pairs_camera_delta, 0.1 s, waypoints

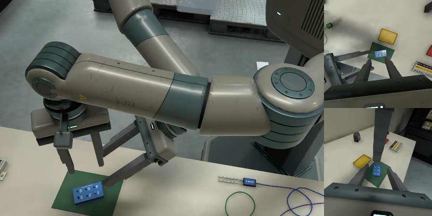R -126 132 743, -79 55 27, -28 -72 64, 70. L -161 115 691, 0 66 75, -96 22 -20, 50. Camera 750, 0 -66 -75

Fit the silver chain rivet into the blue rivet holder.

R: position x=+0 y=+0 z=-1 rotation rx=+0.4 ry=+0.4 rz=-0.3 | L: position x=+0 y=-1 z=-1 rotation rx=+0.1 ry=+0.2 rz=-0.2
